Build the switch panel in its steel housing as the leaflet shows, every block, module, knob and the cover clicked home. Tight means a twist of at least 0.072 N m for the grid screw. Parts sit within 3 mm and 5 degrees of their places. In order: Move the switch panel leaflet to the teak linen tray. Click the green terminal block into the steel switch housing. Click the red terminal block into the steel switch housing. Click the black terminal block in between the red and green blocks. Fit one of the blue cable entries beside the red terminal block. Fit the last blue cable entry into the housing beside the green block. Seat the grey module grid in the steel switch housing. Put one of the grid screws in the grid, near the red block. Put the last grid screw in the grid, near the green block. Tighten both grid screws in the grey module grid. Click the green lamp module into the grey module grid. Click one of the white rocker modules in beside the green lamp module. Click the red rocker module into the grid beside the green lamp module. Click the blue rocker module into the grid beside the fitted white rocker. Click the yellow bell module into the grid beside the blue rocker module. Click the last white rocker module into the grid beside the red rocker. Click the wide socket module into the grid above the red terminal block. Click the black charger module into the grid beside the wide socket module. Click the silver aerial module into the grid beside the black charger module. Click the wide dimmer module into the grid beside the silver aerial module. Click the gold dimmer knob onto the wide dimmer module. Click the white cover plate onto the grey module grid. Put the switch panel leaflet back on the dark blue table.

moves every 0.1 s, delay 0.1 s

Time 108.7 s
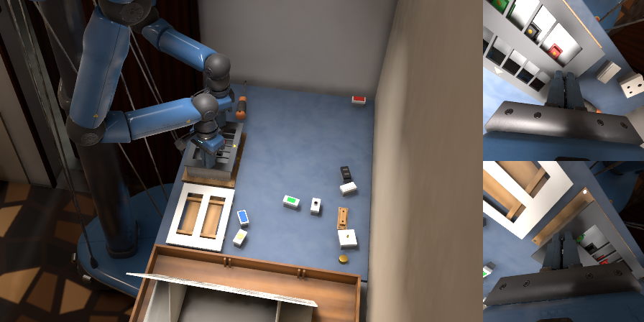C549 R471830539500600500435500576008e398760510 L479830582500600499472501596008e420769636

R500501500500554500500 L500501499501554500500
R500501500500554500500 L500501499500554500500
R501501500500555500500 L500501499500555500500
R501501500500555500500 L500501499500555500500
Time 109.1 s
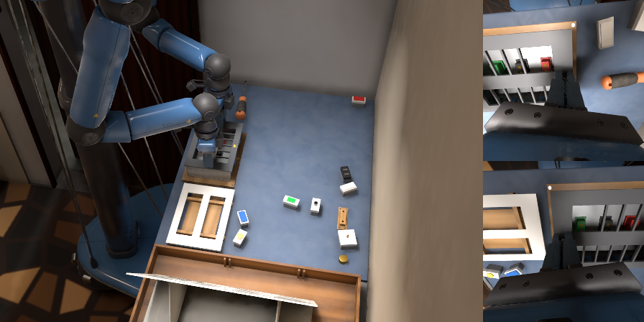C549 R471830540500600500513500599008e398761510 L479830582500600500552500585008e420769636

R500501500500554499500 L500501499500554500500
R500501500500554499500 L500501499500554500500
R500501500500554500500 L500501499500555500500
R500501500500555500500 L500501499500555500500
